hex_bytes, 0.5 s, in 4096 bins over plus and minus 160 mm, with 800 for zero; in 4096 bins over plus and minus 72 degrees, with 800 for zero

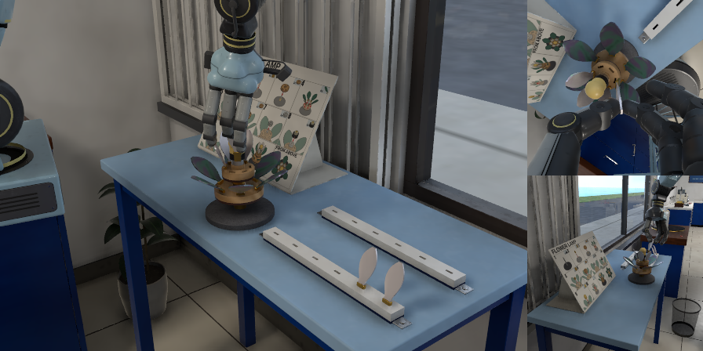R -71 407 1192, -11 96 26, -26 23 -94, 0, tips 0 -4 173, 30 51 178, 0 17 176, -30 51 178. Base. Camera 640, -1 40 92, 100 3 0

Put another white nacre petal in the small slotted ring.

74679895E81B8338BBFF1800800800800800800800800800800800800800800800
